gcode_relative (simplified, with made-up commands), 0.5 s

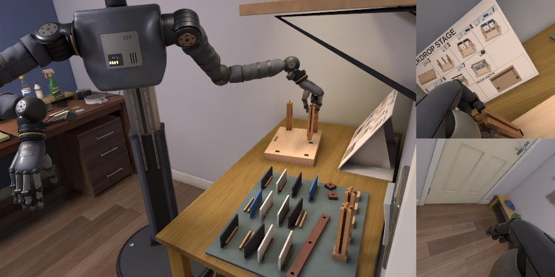R 484 -208 253, 0 0 -100, 100 0 0, 96, tips 15 -12 123, 21 106 124, 4 106 125, -13 107 122, -28 104 102. L 15 746 199, 0 -2 -100, -54 -84 1, 9, tips 15 -29 124, 15 -62 125, 6 -45 63, -10 -43 56, -22 -42 51. Base. Camera 1176 178 664, -90 7 -42, 12 99 -9

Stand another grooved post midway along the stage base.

T2 G91 G1 X0.4 Y4.8 Z-9.9 A0.5 B-1.3 C0.5 S0.0
